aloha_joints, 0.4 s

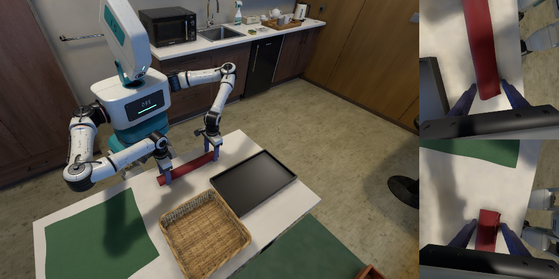R joints 87 30 -94 121 -95 87 13, 342 -82 800, 0 0 -100, -98 21 0, 73. L joints 109 44 -120 117 -85 69 -34, 399 194 799, 0 0 -100, -98 20 0, 74. Torso joints 270. Base. Camera 912 -386 1651, -49 54 -69, 72 69 3
[1.908, 0.776, -2.102, 2.035, -1.476, 1.210, -0.599, 0.58, 1.518, 0.530, -1.642, 2.113, -1.660, 1.513, 0.228, 0.57, 0.270, 0.000, 0.000, 0.000]

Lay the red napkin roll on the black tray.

[1.890, 0.771, -2.107, 2.027, -1.492, 1.197, -0.606, 0.38, 1.504, 0.528, -1.655, 2.105, -1.679, 1.503, 0.223, 0.37, 0.270, 0.000, 0.000, 0.000]
